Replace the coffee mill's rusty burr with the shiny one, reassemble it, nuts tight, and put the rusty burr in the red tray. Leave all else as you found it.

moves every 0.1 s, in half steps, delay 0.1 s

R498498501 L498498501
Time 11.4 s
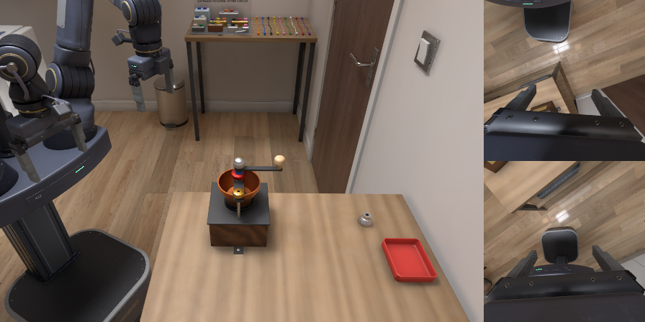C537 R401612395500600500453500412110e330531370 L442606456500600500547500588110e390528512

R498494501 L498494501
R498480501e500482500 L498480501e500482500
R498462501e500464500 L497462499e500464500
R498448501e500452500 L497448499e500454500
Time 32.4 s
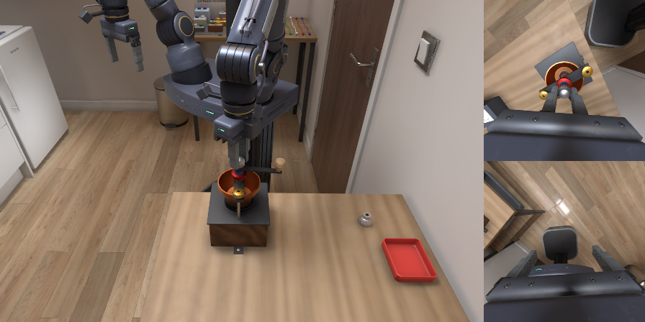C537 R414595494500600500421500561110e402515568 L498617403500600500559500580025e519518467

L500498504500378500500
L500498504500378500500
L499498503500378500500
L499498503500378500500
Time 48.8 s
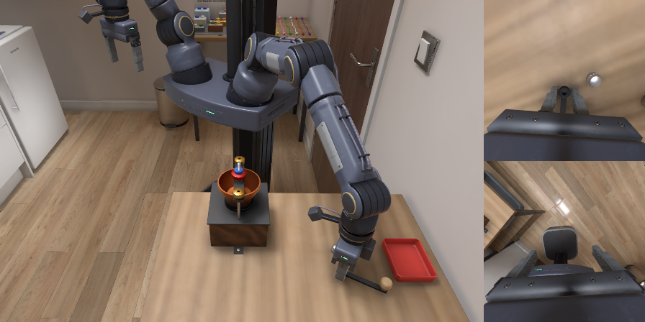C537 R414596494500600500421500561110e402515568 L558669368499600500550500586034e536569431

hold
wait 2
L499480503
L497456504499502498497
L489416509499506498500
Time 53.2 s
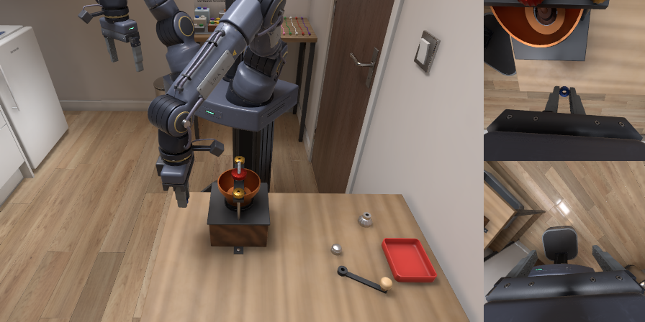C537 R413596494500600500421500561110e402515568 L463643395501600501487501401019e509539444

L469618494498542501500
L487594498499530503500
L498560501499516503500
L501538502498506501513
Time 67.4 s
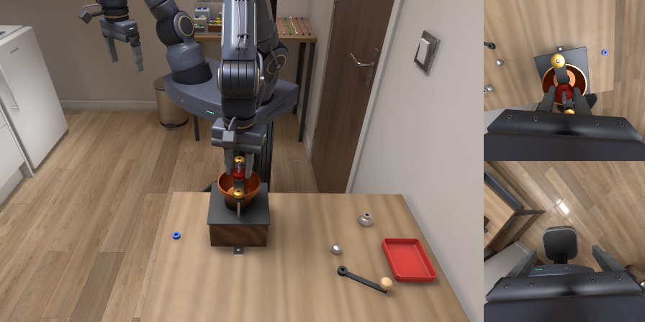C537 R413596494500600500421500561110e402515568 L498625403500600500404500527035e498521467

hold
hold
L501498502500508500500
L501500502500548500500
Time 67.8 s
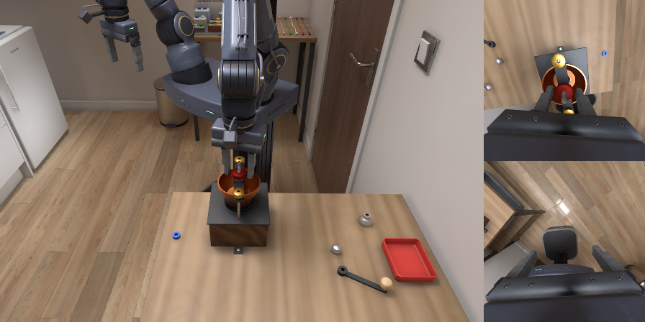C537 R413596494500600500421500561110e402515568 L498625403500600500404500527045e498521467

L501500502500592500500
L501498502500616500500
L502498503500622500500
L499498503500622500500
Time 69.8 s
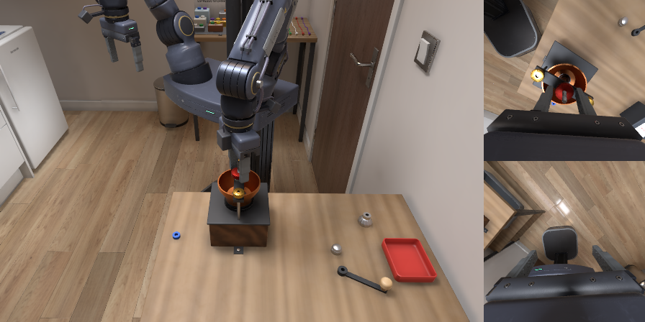C537 R413596494500600500421500561110e402515568 L498625403500600500543500410045e526522462

L499498503500620500500
L501498502500620500500
L501500502500620500500
L501498502500622500500
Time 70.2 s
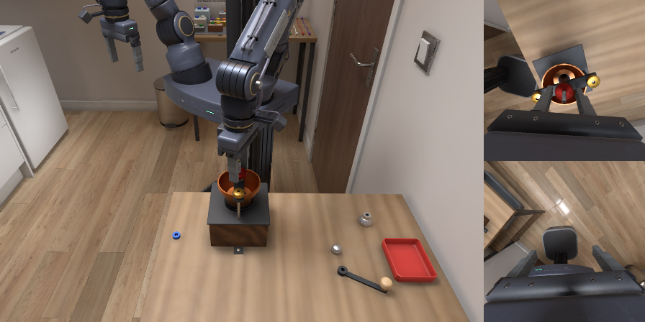C537 R413596494500600500421500561110e402515568 L498625403500600500459500409045e530524460

L500498504500620500500
L500498504500622500500
L499500503500620500500
L501498502500620500500
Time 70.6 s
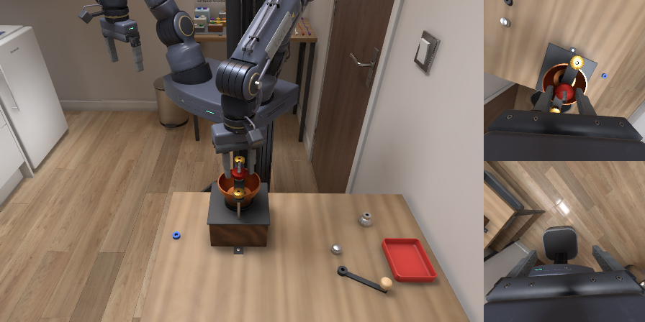C537 R413596494500600500421500561110e402515568 L498625403500600500404500472045e534525459

L501498502500610500481
L501498502500574500500
hold
hold
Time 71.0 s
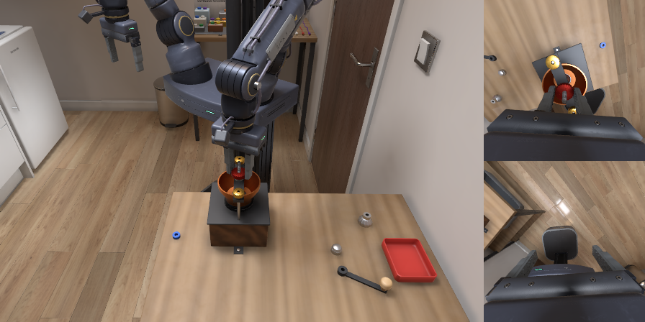C537 R414596494500600500421500561110e402515568 L498625403501600500411500545035e537527458

hold
hold
L499498503500452500500
L499498503500404500500
L499498503500380500500
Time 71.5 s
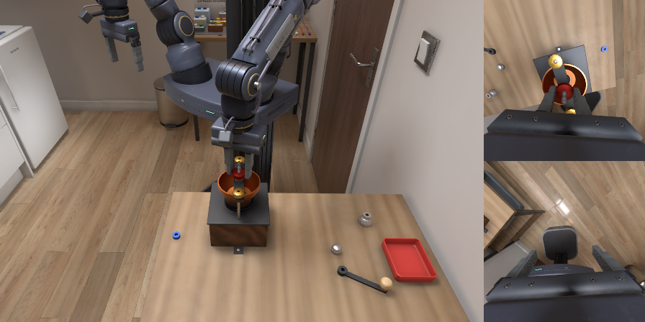C537 R413596494500600500421500561110e402515568 L498625403501600500403501525034e536527458

L501498502498380501500
L501498502498380501500
L501498502500378500500
L501498502500378500500
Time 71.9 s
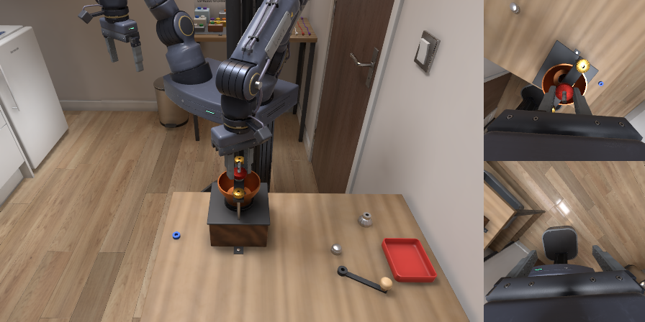C537 R413596494500600500421500561110e402515568 L498625403500600500412500453034e533525460

L501498502500378500500
L501498502500378500500
L501498502500380500500
L501498502500380500500
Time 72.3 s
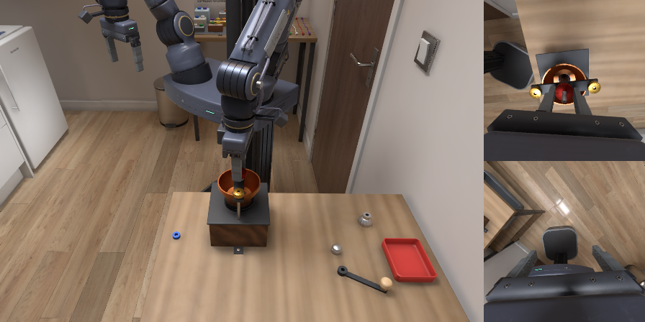C537 R413596494500600500421500561110e402515568 L498625403500600501490501400034e529523461

L501498502500380500500
L499498503499380498500
L499498503499378498500
L499498503500378500500
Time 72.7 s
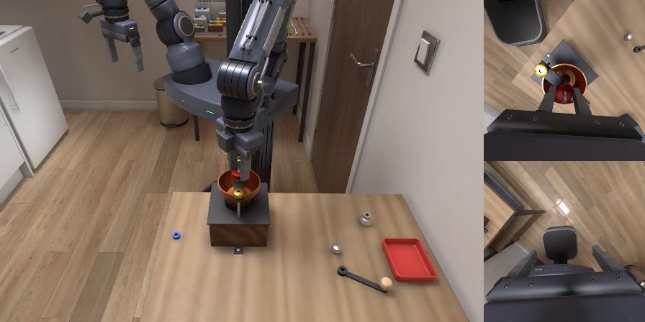C537 R413596494500600500421500561110e402515568 L498625403500600500570500428034e525522462

L501498502500380500500
L501498502500378500500
L501498502500380500500
L499498503499378498500
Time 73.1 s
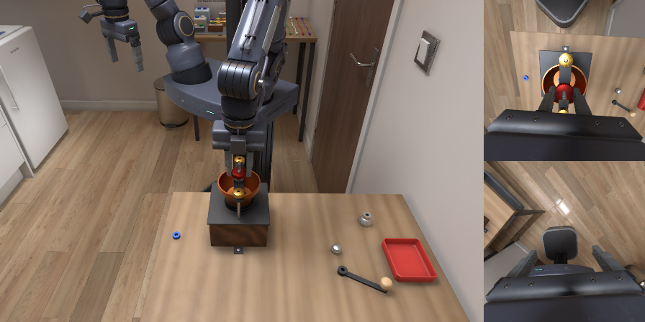C537 R413596494500600500421500561110e402515568 L498625403500600500600500506034e520521463

L499498503499380498500
L499498503500380500500
L499498503500378500500
L499498503500380500500
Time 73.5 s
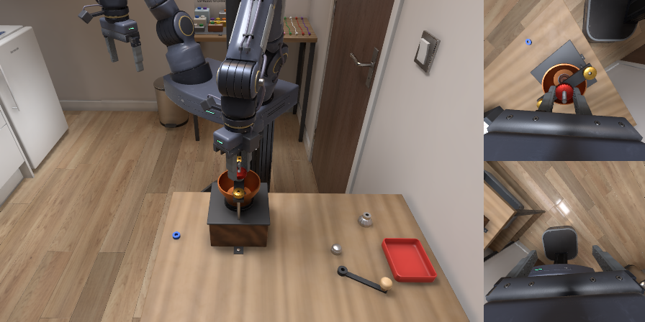C537 R413596494500600500421500561110e402515568 L498625403500600500559500581034e515520464

L499498503500380500500
L499498503500382500500
L499498503500380500500
L499496503500380500500
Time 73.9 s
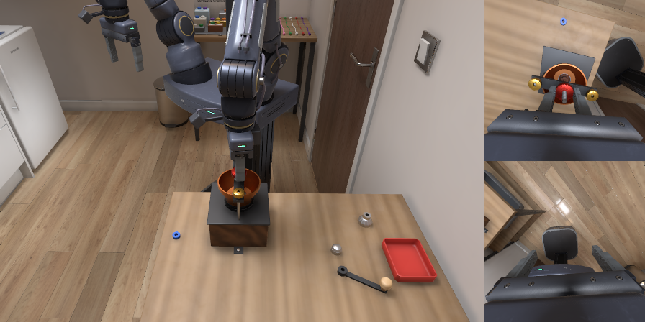C537 R413596494500600500421500561110e402515568 L498625403500600500478500598034e508520466

L499496503500380500500e466504505
L499494503500378500500
L501494502500388500500
L501494502500426500500e464506506
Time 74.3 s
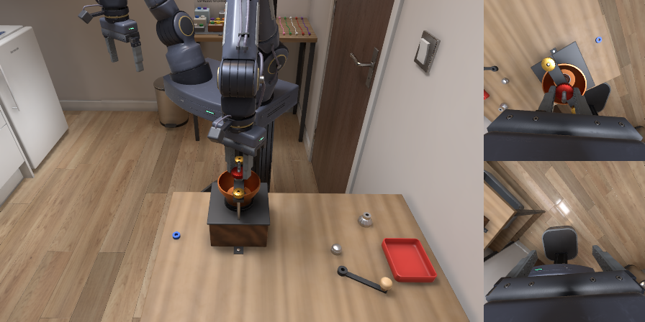C537 R413596494500600500421500561110e402515568 L498625403500600500417500556034e501520467

hold
L501498502500496500500
hold
L501496502
L502480503500502500500e493496508
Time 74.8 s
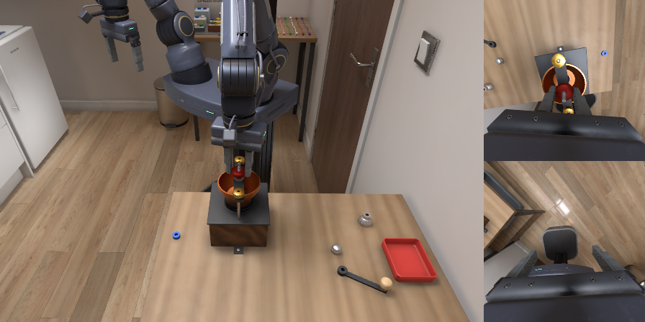C537 R413596494500600500421500561110e402515568 L497624403500600500404500526034e497521468

L502458503500506500500e490492519
L499434503500516500500
L495424503500528500500
L476446506500540500500
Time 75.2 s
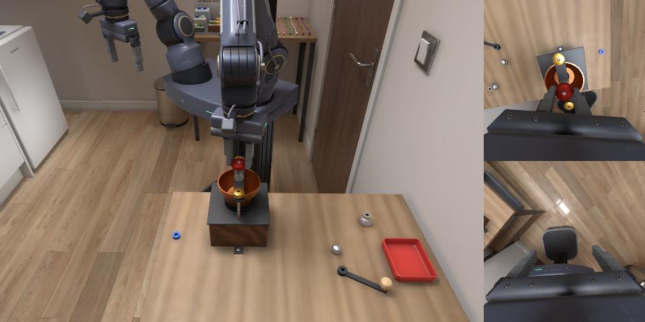C537 R413596494500600500421500561110e402515568 L497617403500600500405500531034e497519471

L450484509500552500500
L422530511499568498500
L403566515500580500500
L402592518500590500500
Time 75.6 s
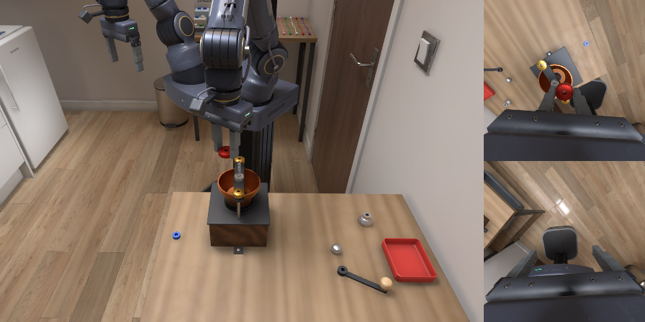C537 R414596494500600500421500561110e402515568 L490611404500600500418500558034e497518474

L410604515500594500500
L421616514499594503500
L433622512499584503500
L449630510499570503500
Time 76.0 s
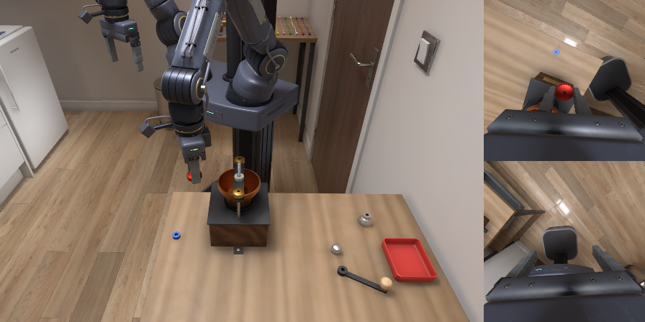C537 R413596494500600500421500561110e402515568 L469633407501600500478500598034e488526465

L461632508500558500500
L480616504500542500500
L492592502498530501500
L500560500499516503500
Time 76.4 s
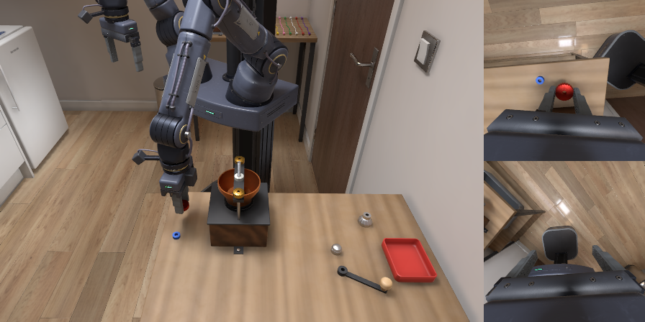C537 R413596494500600500421500561110e402515568 L460660409501600500521499598034e480541454

L503536501499508503513
L501514502
hold
L501498502
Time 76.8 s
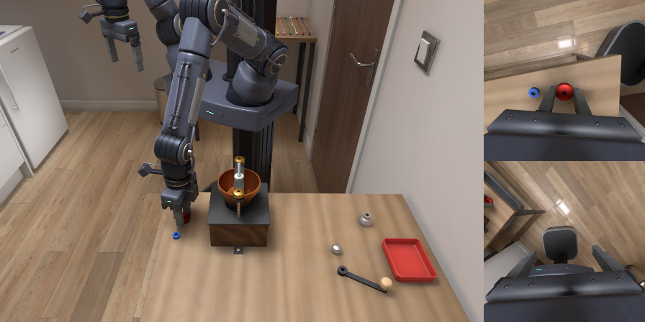C537 R413596494500600500421500561110e402515568 L460669408500600500529500596034e479546450

hold
hold
hold
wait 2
L501480502499502498500
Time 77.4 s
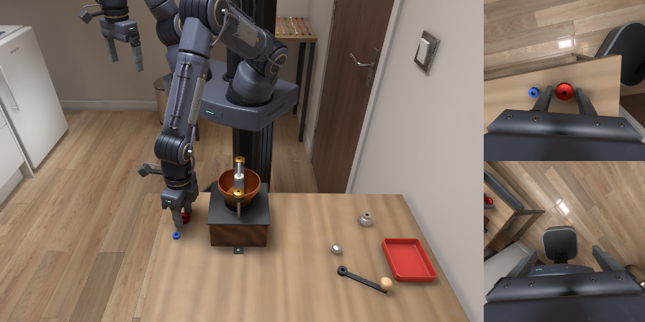C537 R413596494500600500421500561110e402515568 L460669408500600500529500596047e479546450

L503456501499506498487
L507418501500514500500
L513390499500526500500
L528372496500540500500
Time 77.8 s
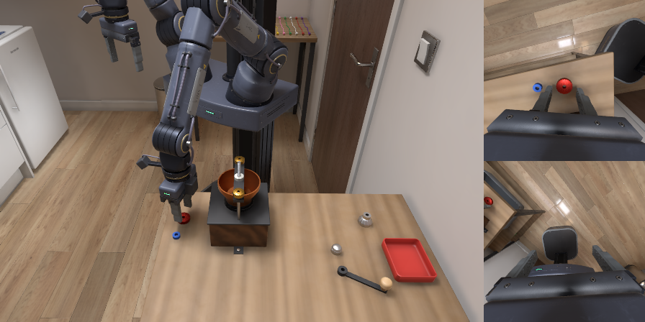C537 R413596494500600500421500561110e402515568 L461661408500600500533500594047e481540453

L541366496502552499500
L556372494502566499500
L567380493502578499500
L581386489500590500500
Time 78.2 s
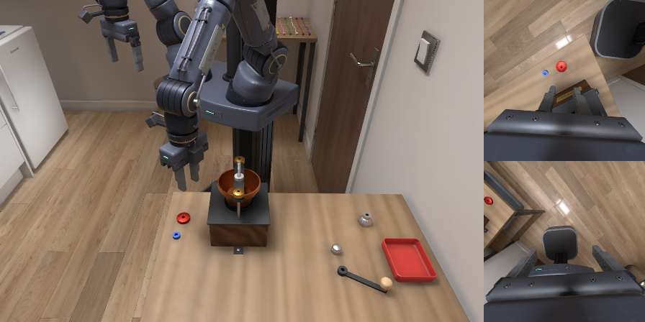C537 R413596494500600500421500561110e402515568 L468634407500600500564500576034e496525461

L592398488500596500500
L601422488500594500500
L599450489500586500500
L573500492501570497500
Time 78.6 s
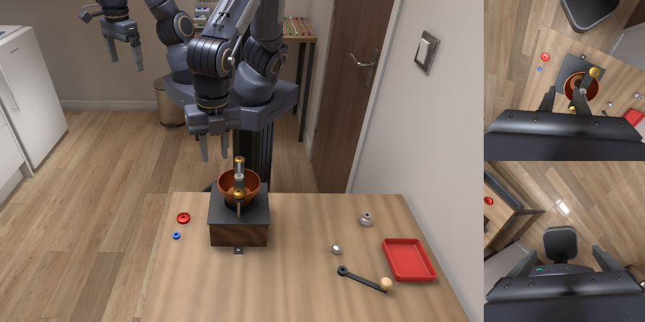C537 R413596494500600500421500561110e402515568 L484615405499600500596501529034e516518468

L545542495501558497500
L518570499500546500500
L507574501500534500500
L499558503500520500500
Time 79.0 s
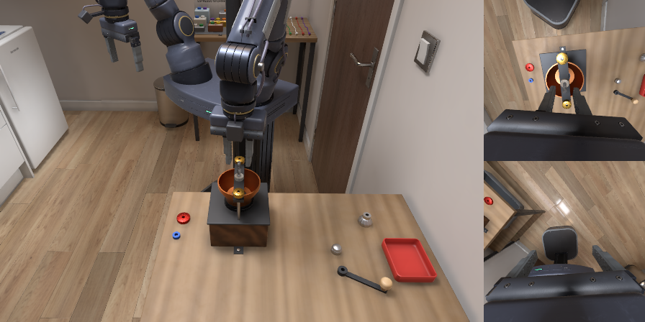C537 R413596494500600500421500561110e402515568 L498619403500600500598500478034e521519466

L499534503500508500478
hold
L502502503
hold
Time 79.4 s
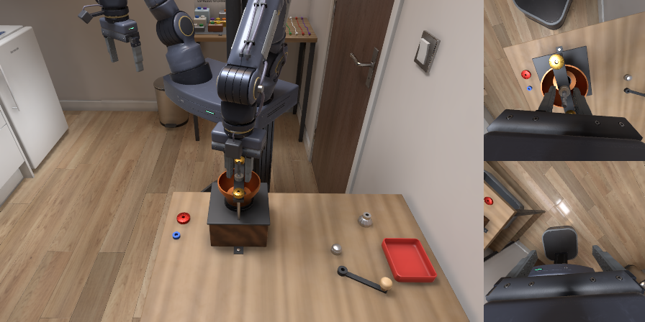C537 R413596494500600500421500561110e402515568 L498628403500600501595500469034e520522462

hold
hold
hold
hold
L499480503498502501500
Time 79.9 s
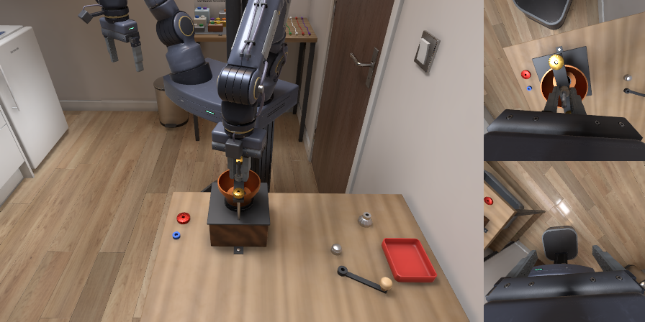C537 R413596494500600500421500561110e402515568 L498628403500600500595500469021e520522462

L499458503498506501500
L501428502500514500500
L501410502500522500500
L497420502500534500500
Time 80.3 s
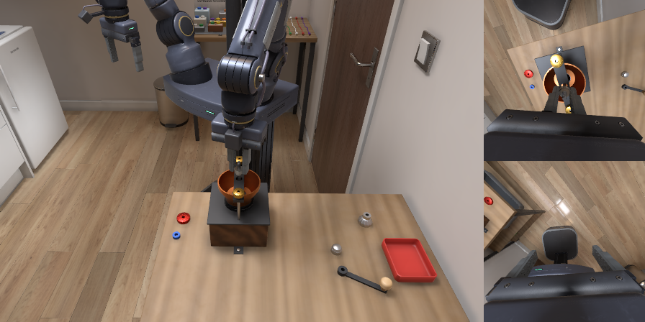C537 R413596494500600500421500561110e402515568 L498623403499600500594500466021e522520465

L489450509500542500500
L467492518501554497500
L443522529499564498500
L420554545500576500500
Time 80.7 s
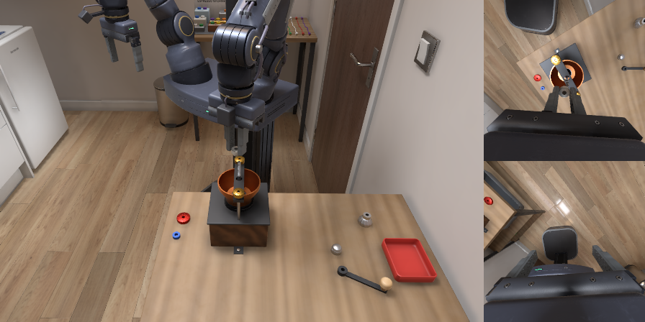C537 R414596494500600500421500561110e402515568 L495609404500600500579500439021e524517469

L409572550501582502500
L406586552500584500500
L410594548500582500500
L420600545498574501500
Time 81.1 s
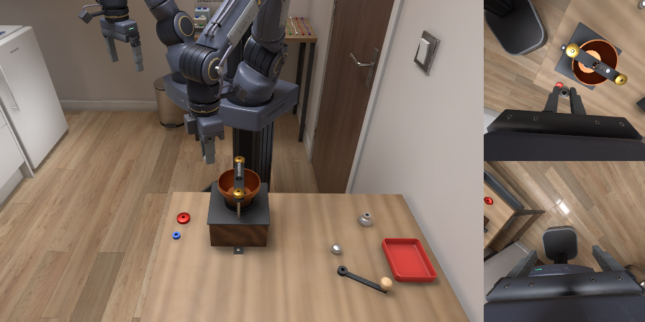C537 R413596494500600500421500561110e402515568 L477624414500600500533500406021e517521464

L427610541499568503500
L441616533499554503500
L455622525500544500500
L475608516500532500500
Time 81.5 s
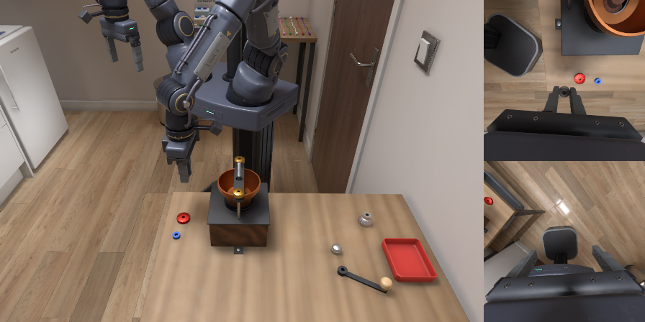C537 R413596494500600500421500561110e402515568 L463643421500600500489500401021e505530453

L490588508500524500500
L499558503498514501500
L501534502498506501513
L501512502
